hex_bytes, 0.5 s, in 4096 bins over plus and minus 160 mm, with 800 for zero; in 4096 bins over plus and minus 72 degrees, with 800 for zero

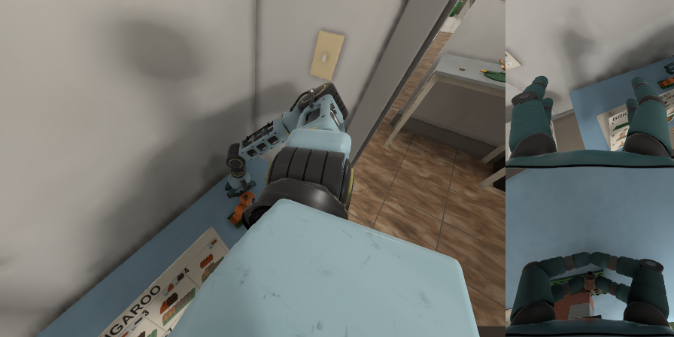R -53 680 441, 0 100 0, 86 0 51, 0, tips 19 -5 109, 19 8 109, -19 14 109, -19 -14 109. L -434 275 -149, -38 58 73, 88 -1 47, 112, tips 19 66 131, 19 -66 131, -19 -66 131, -19 66 131. Base. Head -67 50. Camera 712, 0 76 64, 100 0 0

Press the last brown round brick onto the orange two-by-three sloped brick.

85ACF85EE8057F07E6FF7800800800800800800800800800800800800800800800800800800000800800800800800800800800800800800800800800800800800
